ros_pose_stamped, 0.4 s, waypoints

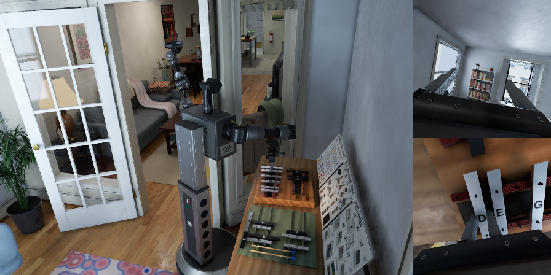R 530 -170 76, 0 0 -100, -81 -58 0, 21. L 176 492 1027, -63 -71 33, -75 66 -3, 110. Base. Camera -1086 -1409 1241, 57 71 -40, 76 -64 -6
right_pose: {position: {x: 0.5301, y: -0.1700, z: 0.0761}, orientation: {x: 0.890, y: -0.456, z: 0.000, w: 0.000}}
right_gripper: {position: 0.0210}
left_pose: {position: {x: 0.1756, y: 0.4916, z: 1.0266}, orientation: {x: 0.229, y: -0.533, z: 0.346, w: 0.738}}
left_gripper: {position: 0.1100}
base: {forward: 0.0000, left: 0.0000, turn_left: 0.000}

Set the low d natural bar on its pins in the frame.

right_pose: {position: {x: 0.5298, y: -0.1700, z: 0.0686}, orientation: {x: 0.890, y: -0.457, z: 0.001, w: 0.000}}
right_gripper: {position: 0.0119}
left_pose: {position: {x: 0.1750, y: 0.4909, z: 1.0275}, orientation: {x: 0.229, y: -0.533, z: 0.345, w: 0.738}}
base: {forward: -0.0003, left: -0.0002, turn_left: 0.000}
